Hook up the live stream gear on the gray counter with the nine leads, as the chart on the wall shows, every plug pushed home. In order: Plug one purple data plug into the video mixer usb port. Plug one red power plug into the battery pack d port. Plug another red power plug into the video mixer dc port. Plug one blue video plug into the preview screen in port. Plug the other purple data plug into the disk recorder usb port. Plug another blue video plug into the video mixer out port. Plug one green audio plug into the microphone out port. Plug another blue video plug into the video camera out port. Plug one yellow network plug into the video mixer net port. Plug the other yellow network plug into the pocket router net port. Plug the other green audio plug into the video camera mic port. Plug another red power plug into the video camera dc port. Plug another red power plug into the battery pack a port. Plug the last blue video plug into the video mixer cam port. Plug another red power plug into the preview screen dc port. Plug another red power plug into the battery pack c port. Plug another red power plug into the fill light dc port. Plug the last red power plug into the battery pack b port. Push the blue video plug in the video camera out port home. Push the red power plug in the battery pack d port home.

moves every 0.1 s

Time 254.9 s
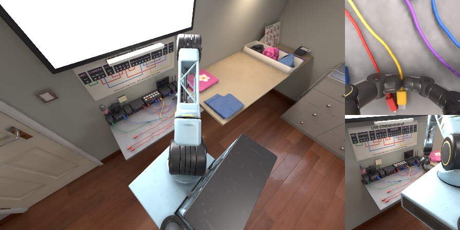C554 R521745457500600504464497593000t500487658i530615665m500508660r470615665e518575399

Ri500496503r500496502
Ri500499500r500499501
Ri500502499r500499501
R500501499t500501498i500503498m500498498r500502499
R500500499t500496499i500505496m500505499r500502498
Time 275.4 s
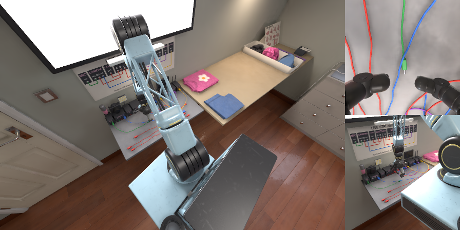C554 R444725405499600501449499586036t500469658i530625657m500529660r470625657e462547369

R492501495501494500500t500504500m500498500
R484503491501487501500t500508500m500494500
R480506489501478501500t500507500m500491500
R483507490501473501500t500506500m500490500
R486509491502468502500t500502500m500495500
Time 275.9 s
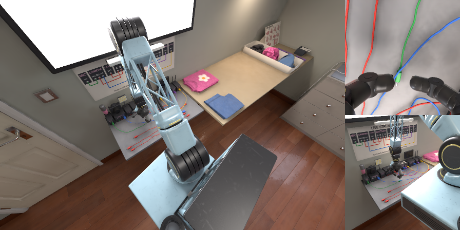C555 R437728400497600502424497565020t500477658i530625657m500520660r470625657e460549368

R486509491502466503500t500501500m500496500
R487510492501465503500t500502500
R487511493501465503500t500503500m500498500
R488512493500466504500t500500499
R489513493500467504500t500502498i500498502m500494497r500498502
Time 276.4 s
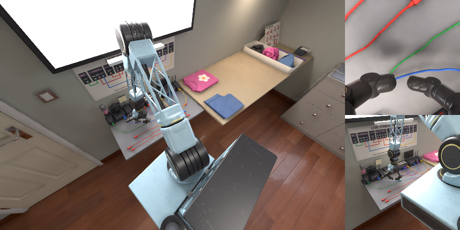C554 R431733396491600501401491509015t500478658i530625657m500517660r470625657e463553375

R490513495500470503500t500501500i500501500m500499500r500501500
R491514494500474503500t500501500i500499500m500498499r500500501
R491515495500481502500t500504499i500497503m500495498r500496504
R494516496499487502500t500502500i500501499m500502501r500499500
R495511498r500501499
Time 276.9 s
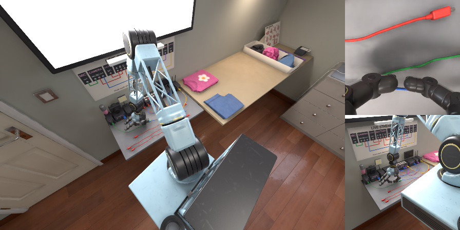C554 R426741394488599497404488473008t500481657i530623659m500513659r470622659e466561382

R499505499500498501500i500503497
Ri500501499
Rm500501500
hold
R500501501
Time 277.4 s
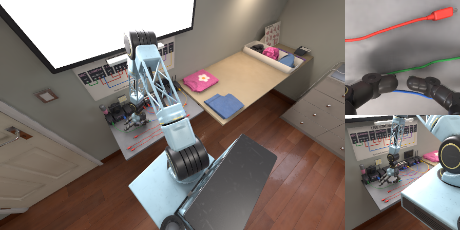C555 R426741394488599497405487472012t500481658i530625657m500516660r470625657e466563382

R500503501500501499500
R500505501
R500506500
R500506500
R500506500
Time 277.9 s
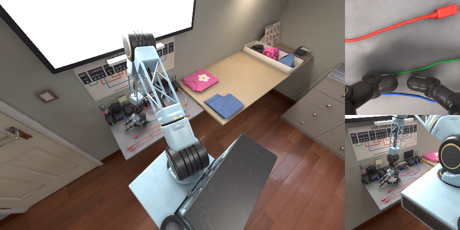C554 R426744394489599497404488473012t500481658i530625657m500517660r470625657e464565383

R500506500
R501506499
hold
R500499500
Rt500499502
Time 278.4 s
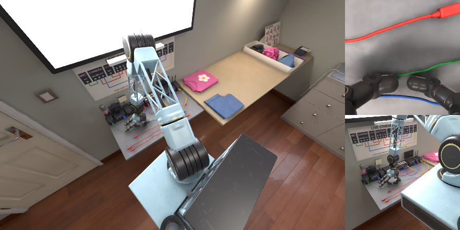C554 R426745394489599497404489473011t500482657i530625657m500517660r470625657e464566383

Rt500499502
hold
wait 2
R496501494t500499502
R493501489
R490501485
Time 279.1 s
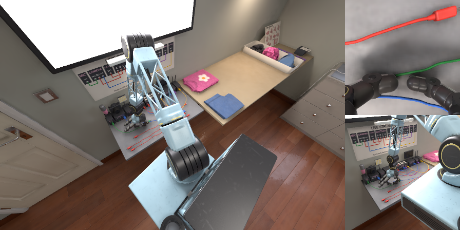C555 R425745392489599497404488473012t500481658i530625657m500517660r470625657e462565382

R490501486t500499501
R490501488
R490501488
R491501488
R492501488
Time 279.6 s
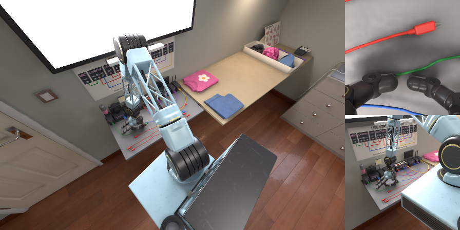C554 R420745386489599497404488473012t500481658i530625657m500517660r470625657e456564378

R494500492
R497496496
R499486499
R500475500t500500499
R500465501
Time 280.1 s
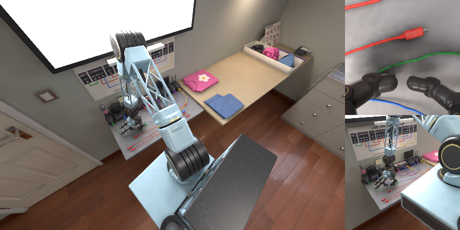C555 R419739384489599497404488473012t500481659i530625657m500517660r470625657e456560375

R500463500
R500474500
R500489500
hold
hold
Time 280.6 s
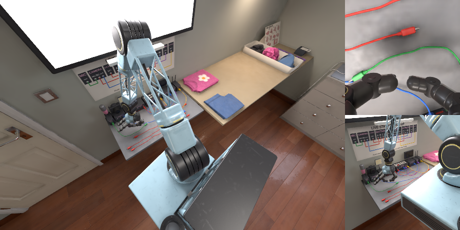C555 R419729384489599497404488473012t500481658i530625657m500517660r470625657e462551372

hold
R505496504500506500500m500501500
R510493507500513499500
R513492509500521498500
R512494508500526497500
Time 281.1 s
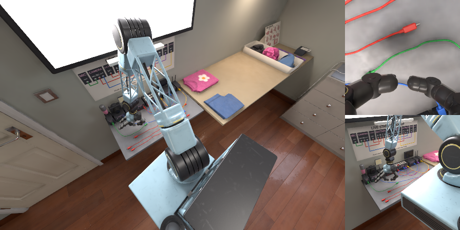C554 R422727386489599499401489489013t500481658i530625657m500517660r470625657e462549371

R511495508500529496500
R511496508500531496500
R512497508500531496500
R511498508499530496500
R511498507499527497500
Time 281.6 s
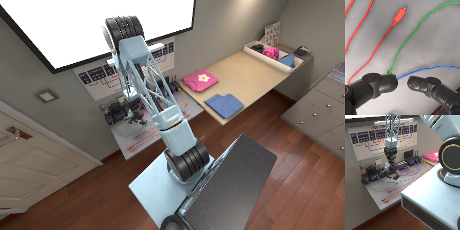C554 R428725390495600501409495541013t500481658i530625657m500517660r470625657e457547365

R511499507499524497500
R512500508499518498500
R511501508499513499500
R509501506500507499500
hold
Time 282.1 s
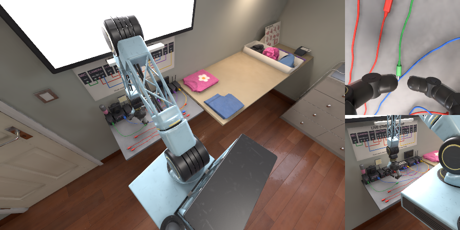C555 R433725394498600501425498566013t500481658i530625657m500517660r470625657e456547364

hold
R499500500500500500500
hold
R501510499
R503527497500499500500
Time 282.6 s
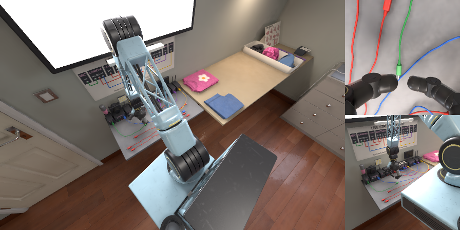C554 R433726394498600501425498566013t500481658i530625657m500517660r470625657e456548365

R503540497
R502542499500499500500
R501531499501499500500
R501516499
hold
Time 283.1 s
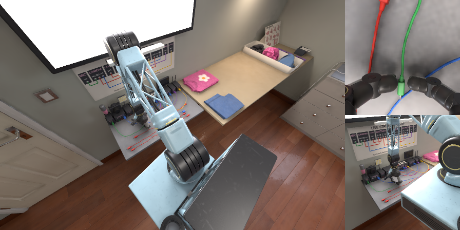C555 R434743393499600501424499565013t500481658i530625657m500517660r470625657e450561372

hold
hold
hold
R500502499
R501504499
R501506499
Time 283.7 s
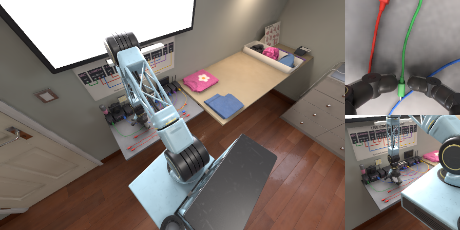C554 R434743393499600501424498565013t500481658i530625657m500517660r470625657e450562372

R500506500
R500506500
R500506500
hold
R500500500
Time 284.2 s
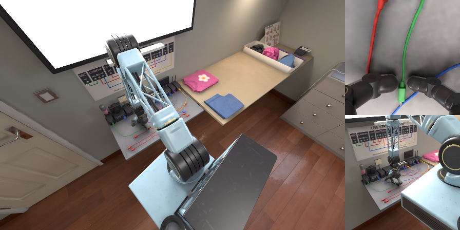C554 R434746393499600501424498565013t500481657i530625657m500517660r470625657e449564373

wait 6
Rt500503500m500496500
Rt500505500m500495500
hold
Rt500504500m500495500
Rt500503500m500495500
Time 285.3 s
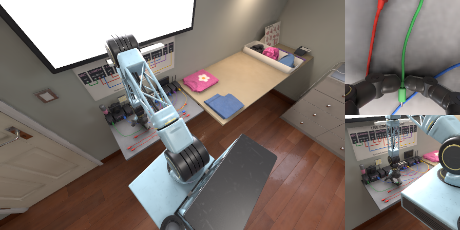C554 R434746393499600501424498565003t500486658i530625657m500512660r470625657e449564373

Rt500503500m500495500
Rt500501499i500499501m500496498r500499501
Rt500506497i500495504m500490494r500494505
Rt500510494i500493506m500484490r500493506
Ri500493506m500483490r500493506
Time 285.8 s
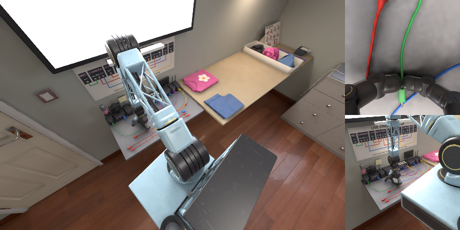C554 R434746393499600501424498565000t500487657i530620661m500509659r470620661e449564373

Rt500509495i500492506m500486492r500492506
Rt500506496i500492506m500489494r500492506
Rt500504498i500492506m500493497r500492506
R501501499499500500500t500503499m500496498
Ri500496503r500496503
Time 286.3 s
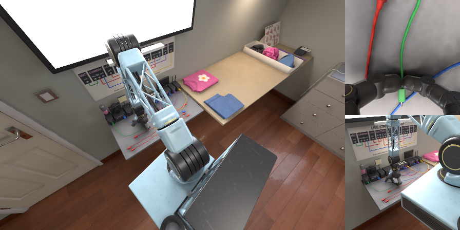C554 R434746393498600502424497565000t500487658i530615665m500510660r470615665e450564374

Ri500499501m500495497r500499501
R500501499i500500499r500499500
R498500497i500501499r500500499
R495498494i500501499r500501499
R494497492i500499501r500499501
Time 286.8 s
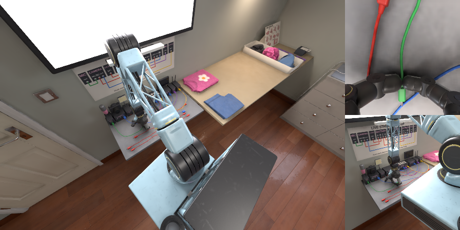C555 R433745392498600501424498565000t500487658i530617664m500510660r470617663e449563373

R493493493
R492481496
R488469498500496500500
R483465499500487499500
R480468499500478499500
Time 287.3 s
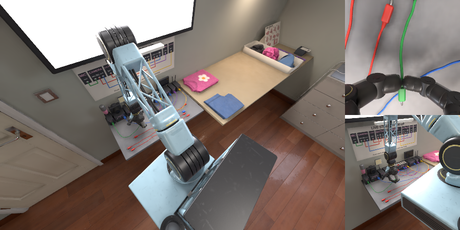C554 R427733390499600501417498556000t500487658i530615665m500510660r470615665e449555366

R475475502500472499500
R471482502500469500500
R469490503501468500500
R468495503501468500500
R469498502501469500500
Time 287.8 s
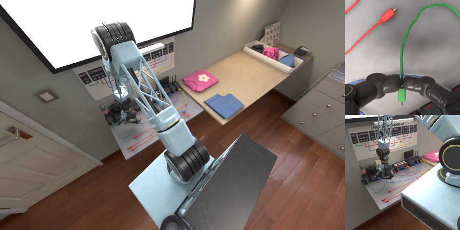C554 R413726391499600502400499505000t500487658i530615665m500510660r470615665e449551362

R469501502501469500500
R469503501501469501500
R468505501501469501500
R467507501501470501500
R468511502501473501500
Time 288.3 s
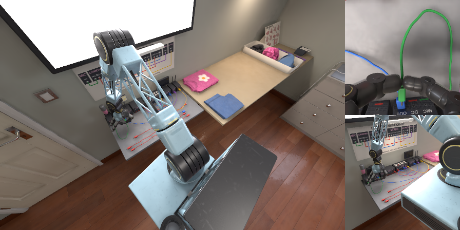C554 R396729391497600503412499453000t500487658i530615665m500510660r470615665e446556366

R469516504501479501500
R473521506500486501500
R477524507500493501500
R484523508
R492514505
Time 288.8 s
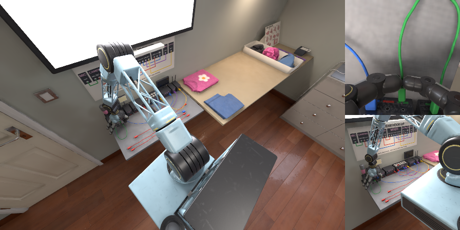C554 R385739395496600502422498438000t500487658i530615665m500510660r470615665e441569371

R498505502
hold
R500500499
R500500499500499500500
hold
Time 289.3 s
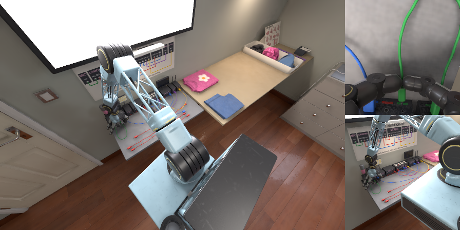C554 R385740395496600502422498437000t500487658i530615665m500510660r470615665e441571371

R500499501
R496499503499500499500
R493498505498499498500
R492499506
R494499507
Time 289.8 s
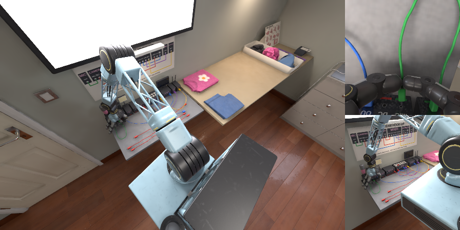C555 R382739396498600500423499437000t500487658i530615665m500510660r470615665e441573373

hold
hold
hold
R499500501
R496500502500501500500
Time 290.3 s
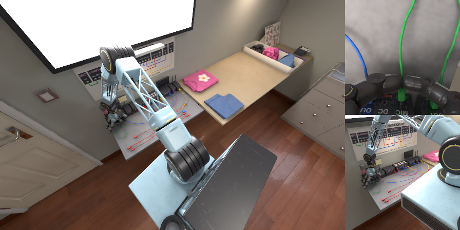C554 R382739398498600500423499437000t500487658i530615665m500510660r470615665e441573373

R494500504
R492499505
R492499505500500501500
R494499505t500504498i500499500m500493497r500499501
R494500507i500498501m500492496r500498501
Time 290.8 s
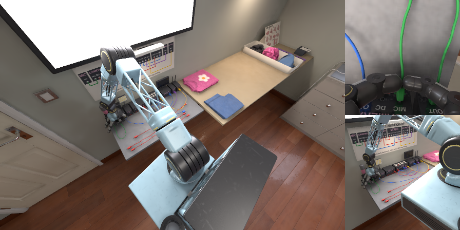C554 R379739399498600500422498438000t500487658i530614666m500510660r470615665e441574374

R494500508t500505497i500497502m500492495
R493500508t500506497i500496503m500491495
R494499507i500495503m500490494r500496502
R493498508t500507497i500495503r500495503
Rt500507496i500496502m500489493r500494504
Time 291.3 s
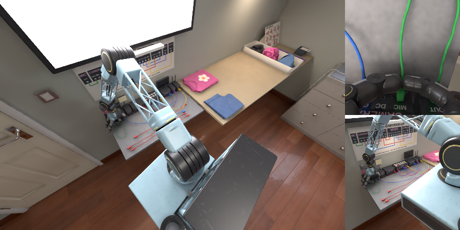C554 R379739400498600500422498438000t500487658i530608669m500509660r470609668e441576375

R492499509i500497502m500488493r500495503
R492499510t500508495i500496502m500487492r500495503
hold
Rt500509495i500496502m500486491r500495503
Ri500496502m500485491r500495503
Ri500496502r500494503
Rt500510494i500496502m500484490r500494503
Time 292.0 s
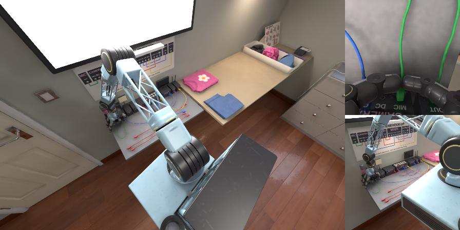C554 R379739400497600500422498437000t500487658i530600673m500509660r470602672e441576375

Ri500496502m500483490r500494503
Rt500511494i500496502r500494503
R494498508
R497498504
R499498501i500498501m500483489r500496502
R501498499t500510494m500484490
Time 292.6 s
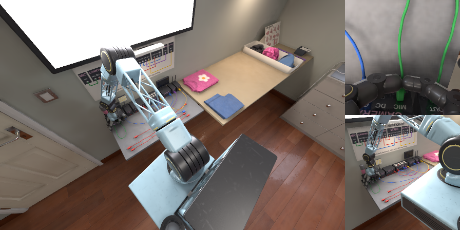C554 R379739399497600501422498437000t500487658i530596675m500509660r470596675e441575374

R501498498t500508496i500501500m500488493r500501500
R501499499t500505497i500505498m500492495r500505498
Rt500504498i500510495m500495497r500510495
Ri500512493r500512493
Ri500512493r500511493
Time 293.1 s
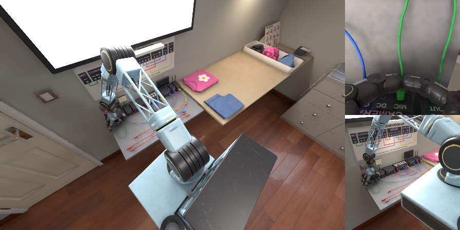C554 R379739399497600500422498437000t500487658i530606670m500509661r470606670e441574374

Rt500504498r500508495
Rt500501499i500508495m500498498r500508495
R501500498t500496499i500511492m500504499r500510493
Rt500494500i500512490m500508500r500512491
Rt500493500m500508500r500510492
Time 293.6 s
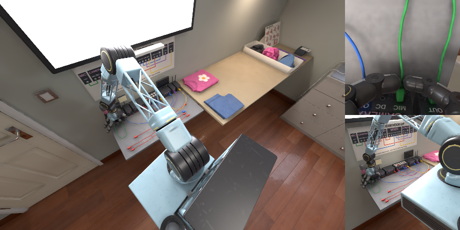C554 R380739398497600500422498437006t500484658i530621660m500513660r470621660e441574374

Rt500496500i500505495
Rm500502500
hold
Ri500501500
R500499499
R501497499
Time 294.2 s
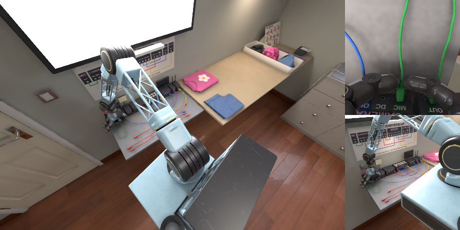C554 R380739398497600500422498437012t500481658i530626656m500517660r470624657e441574374

R502493498
R502488497
R503483495
R504482494
R503488496
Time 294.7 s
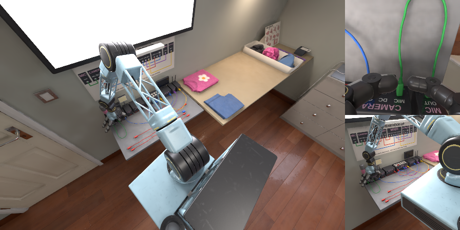C554 R381733396497600500422498437012t500481658i530625657m500517660r470624657e443568372

hold
hold
hold
R502499499
R511495493500497500500
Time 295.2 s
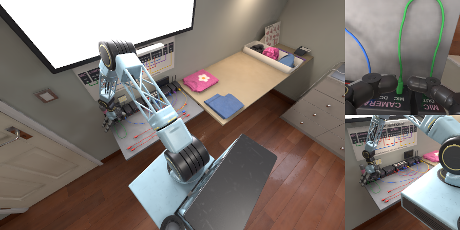C554 R381731396497600500422498437012t500481658i530625657m500517660r470625657e444567371

R522490487500492500500
R528487483500483500500
R529488483499475499500
R529490483499469499500
R529492483499466499500
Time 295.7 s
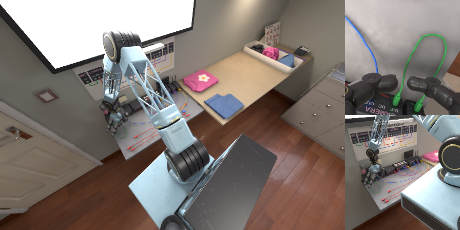C554 R394727388498600499446498416012t500481658i530625657m500517660r470625657e453558372

R529492483499465500500
R528495483499465499500
R528496484499465499500
R527497483499465499500
R528498483499466500500
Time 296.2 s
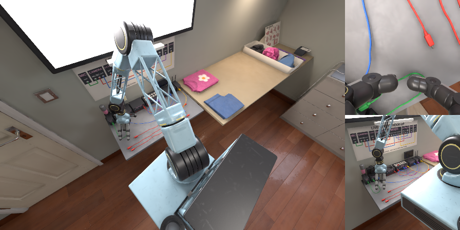C554 R408724380500600498506498400012t500481658i530625657m500517660r470625657e463553375

R529500483500468500500
R528501483500471499500
R526502483500476499500
R525503484499485499500
R523504486499492500500
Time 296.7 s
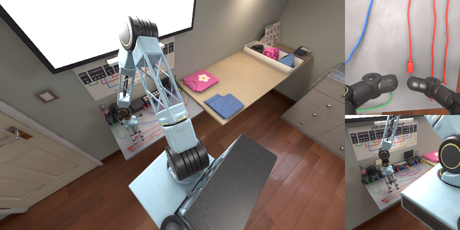C554 R422725372501600499550498413012t500481658i530625657m500517660r470625657e468550374

R515502491
hold
hold
hold
R498519499500502499500
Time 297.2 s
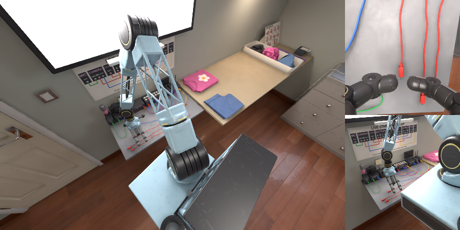C554 R426725369501600498552498414012t500481658i530625657m500517660r470625657e468549373

R497537498501504499500
R497546498501504500500
R499539499501503500500
R501523500
hold
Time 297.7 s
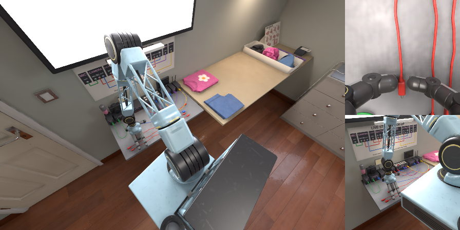C554 R425743369502600498547498412012t500481658i530625657m500517660r470625657e450561373

hold
R501499499
hold
hold
R500501500
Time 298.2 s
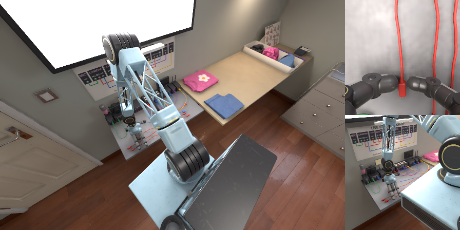C554 R425743369502600499547498412012t500481658i530625657m500517660r470625657e450561372

R500503499
R499506499499499501500
R499506499
R501506500
R500506500
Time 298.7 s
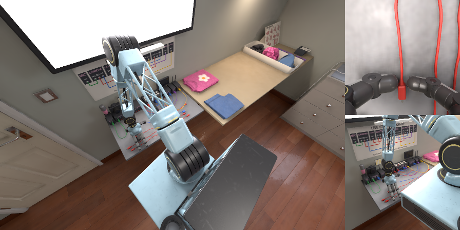C555 R425745368501600498548498412012t500481658i530625657m500517660r470625657e448563372

R500505499
R500503500
R501500500
Rt500499501
hold
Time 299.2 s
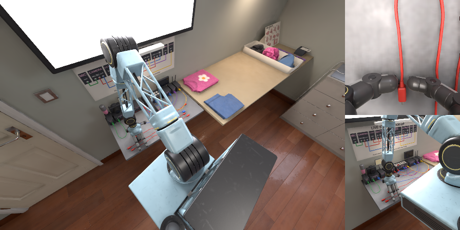C554 R425746369501600498548498412012t500481657i530625657m500517660r470625657e447564372

R500500500t500499501
hold
hold
R500500499t500502501m500497500
Rt500504500m500495500
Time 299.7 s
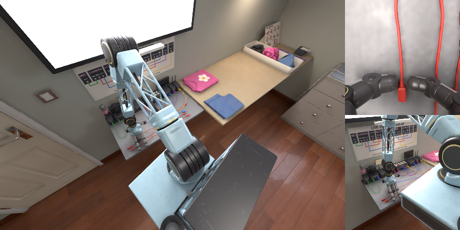C554 R425746368501600498548498412011t500482658i530625657m500516660r470625657e447564372

Rt500505500
Rm500495500
Rt500504500m500495500
Rm500495500
Rt500500499m500498499
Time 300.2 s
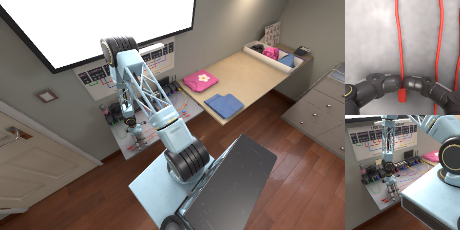C554 R425746368501600498548498412001t500486658i530625657m500511661r470625657e447564372

Rt500505497i500497503m500491495r500495504
Rt500509495i500493506m500485491r500493506
Rt500511494i500491508m500483489r500493506
Rt500509495i500492507m500486491r500492506
Rt500506497i500492506m500489494r500492506
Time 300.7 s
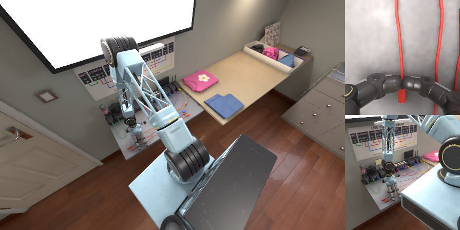C554 R425746368501600498548498412000t500487657i530617664m500509660r470616664e447564372

Rt500504498i500496503m500493496r500492506
Rt500502499i500499501m500495498r500493505
Ri500502498r500496502
Ri500503497r500505496
Ri500509493r500509493
